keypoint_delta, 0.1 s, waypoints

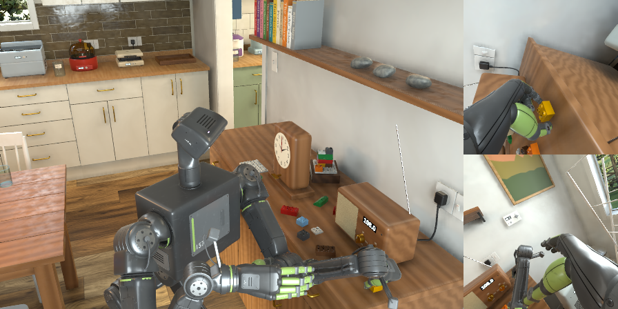R 125 659 804, 71 29 65, 71 -25 -66, 96, tips 15 -12 123, 21 106 124, 4 106 125, -13 107 122, -28 104 102. L 411 867 974, -18 85 50, -94 -1 -33, 25, tips 15 -19 124, 15 -73 126, 6 -44 74, -10 -40 66, -21 -39 60. Base. Camera 888, -1 41 91, 100 2 0

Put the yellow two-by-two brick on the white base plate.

R500500500 L500502501510501503489501496t500494500i500511500m500500500r500500500l500500500 B500500500
